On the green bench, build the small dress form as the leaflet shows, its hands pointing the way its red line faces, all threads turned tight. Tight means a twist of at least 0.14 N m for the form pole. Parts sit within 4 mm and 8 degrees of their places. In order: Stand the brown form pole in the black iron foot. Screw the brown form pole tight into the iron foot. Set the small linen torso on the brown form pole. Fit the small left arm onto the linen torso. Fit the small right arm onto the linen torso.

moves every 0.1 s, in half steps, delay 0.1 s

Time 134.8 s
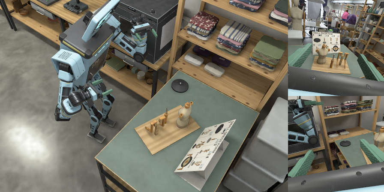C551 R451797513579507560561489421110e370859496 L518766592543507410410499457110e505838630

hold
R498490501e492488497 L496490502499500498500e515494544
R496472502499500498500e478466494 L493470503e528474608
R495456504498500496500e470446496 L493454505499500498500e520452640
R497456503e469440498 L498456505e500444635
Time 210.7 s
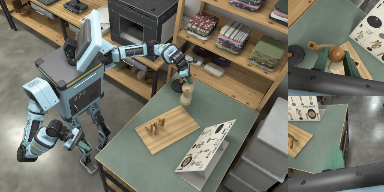C551 R436809406578558475470500405000e342835410 L588793525553584490482500402034e525783589

L507430579500476498500
L506434576500478500500
L505440568500480500500
L504454552500484500500
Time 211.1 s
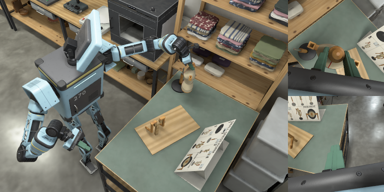C551 R436808406578558475470500405000e342835410 L590781540554584499497501400034e523777593

L502472531500490498500
L501486515
L499494504500498500500
hold
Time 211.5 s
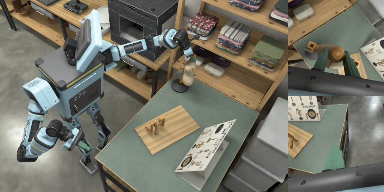C551 R436809406578558475470500405000e342835410 L591772550554584505508501400034e523775593

hold
L499498516
L496498540
L493496566
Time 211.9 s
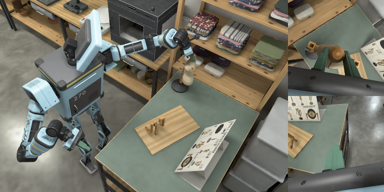C551 R436809406578558475470500405000e342835410 L591772551553584505508501400034e523775594

L492498584
L493498592
L492498592
L492500584
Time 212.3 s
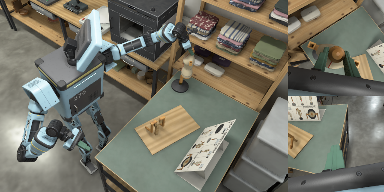C551 R436808406578557475470500405000e342835410 L590772568554584505508501400034e518777605

L492502574
L494508554
L496514540
L498522522
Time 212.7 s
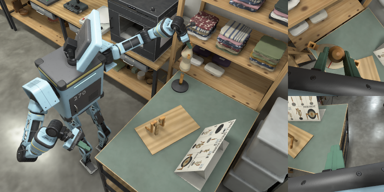C551 R435808406578557475470500405000e342835410 L589773585554584505508501400034e513779615

L498524510
L498524502
L498520500
L498516500
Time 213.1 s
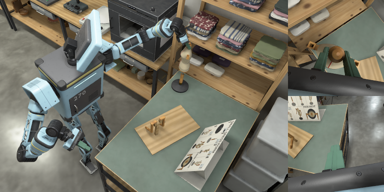C551 R436809406578558475470500405000e342835410 L589778588554584505508501400034e510780620

L498510500
hold
L500500500
hold
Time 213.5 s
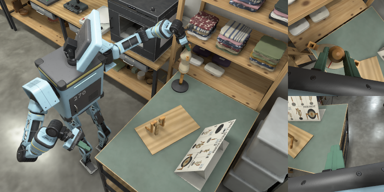C551 R436809406578558475470500405000e342835410 L589781588554584505508501400034e509781621

hold
L498508500
L498518500
L498530500
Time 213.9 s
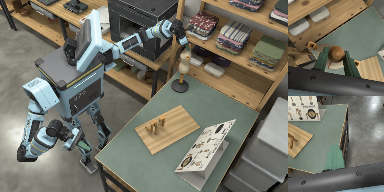C551 R436809406578558475470500405000e342834410 L589782588554584505508501400034e509781621

L498538500
L498542500
L498538500
L500530500
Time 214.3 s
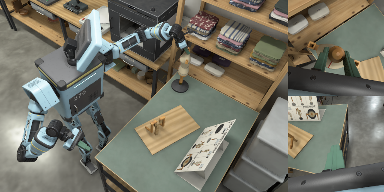C551 R436809406578558475470500405000e342835410 L589790588554584505508501400034e506782625

L498522500
L498512500
L498506500
hold
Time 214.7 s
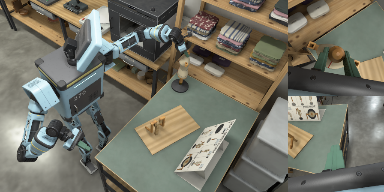C551 R436809406578558475470500405000e342835410 L589796588554584505508501400034e504783627

L500502500
hold
L500502500
L500504500500500500520
hold
